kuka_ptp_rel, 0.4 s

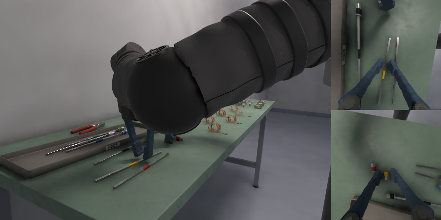R joints 61 11 -64 70 120 -141 -90, 533 -59 831, -25 -8 -96, -30 95 0, 28. L joints 54 33 -62 94 105 -109 -11, 528 123 827, -3 -20 -98, -99 15 0, 17. Camera 189 665 1067, 44 -88 -18, -89 -46 4

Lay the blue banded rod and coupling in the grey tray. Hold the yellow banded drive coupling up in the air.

R: PTP_REL {A1 -0.80, A2 -0.35, A3 0.42, A4 -0.77, A5 -1.70, A6 0.78, A7 -1.31}
L: PTP_REL {A1 -0.63, A2 -0.23, A3 -0.01, A4 -0.65, A5 -0.95, A6 0.76, A7 -0.92}
